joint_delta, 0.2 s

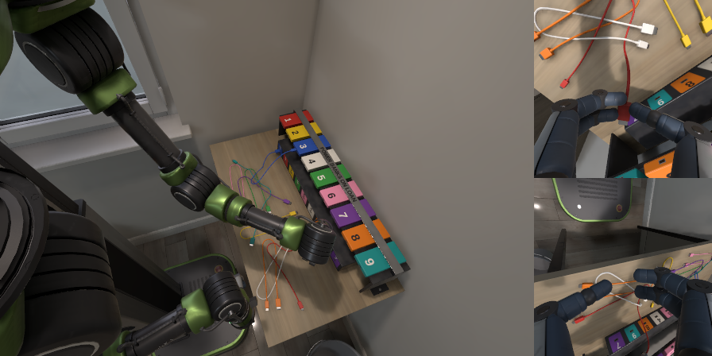R joints -11 -39 131 -15 -85 -80, 250 -159 93, 13 45 -88, -11 89 44, 25, tips 0 -22 130, 12 21 130, -12 21 130. L joints -46 23 75 -40 -97 -94, 495 -114 117, 0 -1 -100, 71 71 -1, 7, tips 0 16 127, 12 -4 131, -12 -12 130. Torso joints 718. Base. Camera 258 -328 910, 20 54 -82, 94 -33 1

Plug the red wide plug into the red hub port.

R403586434406449452501t500500500i500500500m500500500 L547491568484411504493t500494497i500507495m500507497 B500500500
